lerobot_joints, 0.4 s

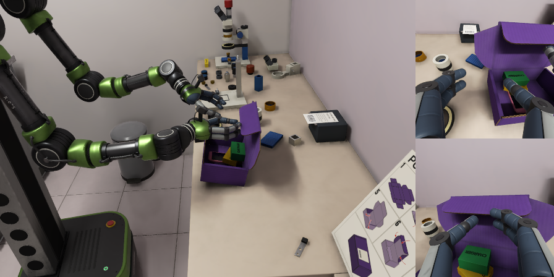R joints 12 9 87 82 -55 12, 734 -228 940, 100 5 -8, 5 -100 0, 23, tips 0 -20 146, 12 18 146, -12 22 147. L joints -17 19 86 52 -61 56, 714 -56 915, 80 -30 -53, -35 -94 0, 66, tips 0 42 145, 12 -41 147, -12 -41 147. Torso joints 582. Base. Camera 535 -1136 1482, 10 84 -53, 98 -16 -8
{"right_j1.pos": 11.5, "right_j2.pos": 9.1, "right_j3.pos": 87.0, "right_j4.pos": 81.8, "right_j5.pos": -54.9, "right_j6.pos": 12.4, "right_grip.pos": 18, "right_thumb_x.pos": 0.0, "right_thumb_y.pos": -20.4, "right_thumb_z.pos": 145.6, "right_index_x.pos": 11.5, "right_index_y.pos": 17.5, "right_index_z.pos": 146.4, "right_middle_x.pos": -11.5, "right_middle_y.pos": 21.8, "right_middle_z.pos": 147.1, "left_j1.pos": -16.7, "left_j2.pos": 19.1, "left_j3.pos": 85.7, "left_j4.pos": 51.8, "left_j5.pos": -61.0, "left_j6.pos": 55.7, "left_grip.pos": 53, "left_thumb_x.pos": 0.0, "left_thumb_y.pos": 42.4, "left_thumb_z.pos": 145.3, "left_index_x.pos": 11.5, "left_index_y.pos": -40.9, "left_index_z.pos": 146.7, "left_middle_x.pos": -11.5, "left_middle_y.pos": -41.1, "left_middle_z.pos": 146.6, "t1.pos": 581.7, "forward.pos": 0.0, "left.pos": 0.0, "turn_left.pos": 0.0}

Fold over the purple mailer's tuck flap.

{"right_j1.pos": 19.7, "right_j2.pos": 5.9, "right_j3.pos": 95.8, "right_j4.pos": 70.9, "right_j5.pos": -67.2, "right_j6.pos": 29.6, "right_grip.pos": 56, "right_thumb_x.pos": 0.0, "right_thumb_y.pos": -42.8, "right_thumb_z.pos": 145.6, "right_index_x.pos": 11.5, "right_index_y.pos": 49.7, "right_index_z.pos": 145.5, "right_middle_x.pos": -11.5, "right_middle_y.pos": 41.8, "right_middle_z.pos": 146.1, "left_j1.pos": -16.7, "left_j2.pos": 19.3, "left_j3.pos": 85.4, "left_j4.pos": 51.7, "left_j5.pos": -60.8, "left_j6.pos": 55.8, "left_grip.pos": 53, "left_thumb_x.pos": 0.0, "left_thumb_y.pos": 42.6, "left_thumb_z.pos": 145.3, "left_index_x.pos": 11.5, "left_index_y.pos": -40.8, "left_index_z.pos": 146.8, "left_middle_x.pos": -11.5, "left_middle_y.pos": -41.4, "left_middle_z.pos": 146.6, "t1.pos": 581.8, "forward.pos": 0.1, "left.pos": 0.0, "turn_left.pos": 0.0}
